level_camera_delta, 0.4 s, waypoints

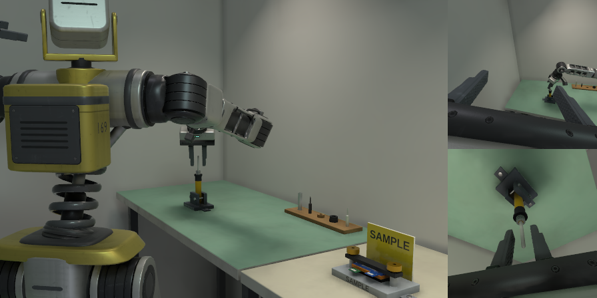R -86 234 1545, 0 93 37, -100 0 0, 28. L -563 -160 1286, 66 8 75, 69 34 -64, 110. Base. Camera 1188, 0 12 99, 100 0 0

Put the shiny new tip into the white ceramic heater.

R507450476501500500500 L500501500 B500500500
